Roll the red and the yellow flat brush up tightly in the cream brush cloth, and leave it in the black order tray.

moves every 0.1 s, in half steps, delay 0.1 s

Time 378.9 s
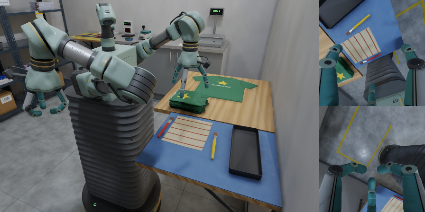C529 R409582392476597501538509592028t500478633i519511632m481511632e482560388 L528586447500600500462500407142t500582647i571459647m429459647e531534517

R513430555500506528500e499534488
R523434558499508530500e501538490
R533438559499508532500e501542490
R543442562499510532500e499544488
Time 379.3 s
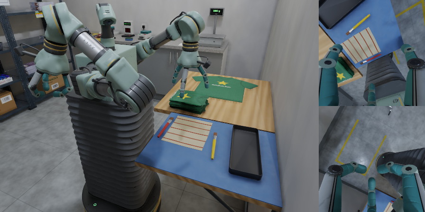C529 R411570401459591502539515591028t500478633i519511632m481511632e481565386 L528586447500600500462500407142t500582647i571459647m429459647e531534517

R551450563497510534500e497542490
R559460565497512534500e497542492
R566470572495516534500e499544492
R576486593496530528500e502540496
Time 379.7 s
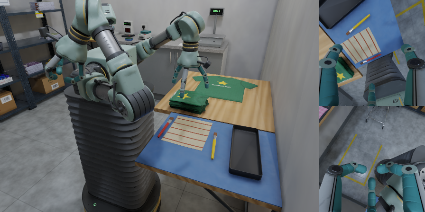C529 R419561411442581503540525588028t500478633i519511632m481511632e480571384 L528586447500600500462500407142t500582647i571459647m429459647e531534517

R591508630494552520500e504530500
R614536672494578505500e511520509
R638558700493600491500e517512513
R659572706492610481500e521506516
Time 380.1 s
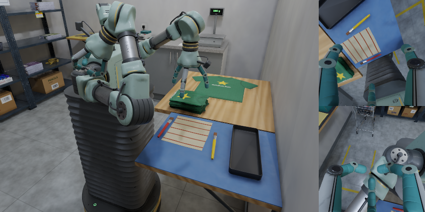C529 R434561431433572518557535574028t500478633i519511632m481511632e480576383 L528586447500600500462500407142t500582647i571459647m429459647e531534517

R669574691492606477500e521494518
R659574660490590479500e520484522
R636568626485570485500e522474526
R610564596479550488500e525464532
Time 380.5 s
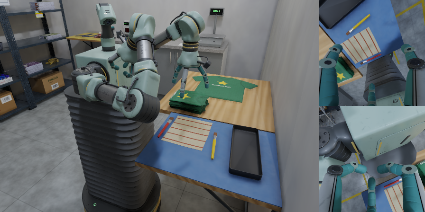C529 R463574464461580545592531526028t500478633i519511632m481511632e485575387 L528586447500600500462500407142t500582647i571459647m429459647e531534517

R590562576475538492500e525458534
R575562561470530493500e525452538
R568564548468528493500e523454538
R563564535469526491500e519456536
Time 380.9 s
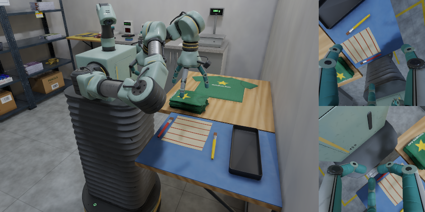C529 R481587478475588541596528497028t500478633i519511632m481511632e490568394 L528586447500600500462500407142t500582647i571459647m429459647e531534517

R560566527471524490500e517460536
R557564517471520490500e513462531
R553562509473518490500e511464531
R550558502473518488500e510466529
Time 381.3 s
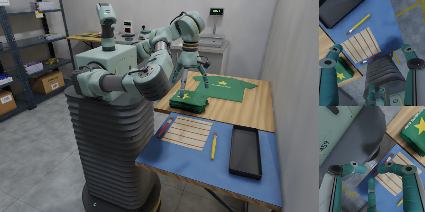C529 R493599482484595527595522479028t500478633i519511632m481511632e493560400 L528586447500600500462500407142t500582647i571459647m429459647e531534517

R546552498475516488500e508470527
R543546494477514488500e506472525
R537540489479512488500e504476520
R531534489483510489500e503480516
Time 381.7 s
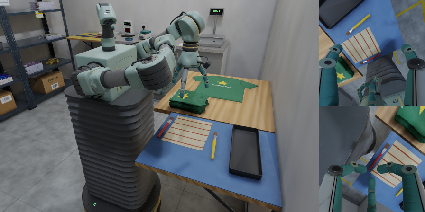C529 R502609481492599513594512467028t500478633i519511632m481511632e495555406 L528586447500600500462500407142t500582647i571459647m429459647e531534517

R527528488485508491500e503484514
R521522490489506493500e503490512
R517516491490506495500e501490510
R511510493492504495500
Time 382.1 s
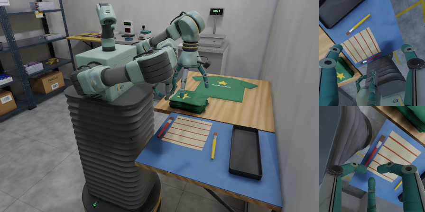C529 R507614479498600503592503462028t500478633i519511632m481511632e495552409 L528586447500600500462500407142t500582647i571459647m429459647e531534517

hold
hold
hold
R500502502 L506498527
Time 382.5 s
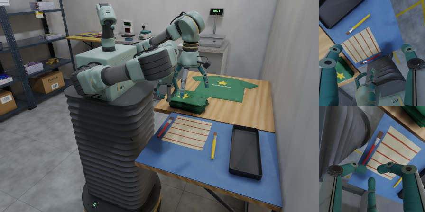C529 R509616478500600500592500460028t500478633i519511632m481511632e495550410 L528586447500600500462500407142t500582647i571459647m429459647e531534517

R500508502 L518498554
R500516502 L531496589
R498520504 L541496612
R498524504 L544498626
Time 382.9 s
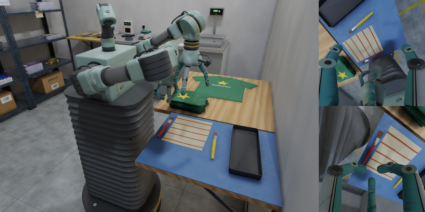C529 R509617477500600500592500460028t500478633i519511632m481511632e496551410 L530586452500600500462500407142t500582647i571459647m429459647e534533524

R498524504 L545498628
R498524502 L545498628
R498524500 L545498628
R498524500 L543498628
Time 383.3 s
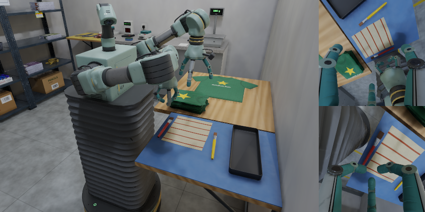C529 R509622478500600500592500460028t500478633i519511632m481511632e497554410 L539585475500600500462500407142t500582647i571459647m429459647e540533545

R498524500 L544498626
R498522500 L546498626
R496524500 L546498626
R498524500 L544498626
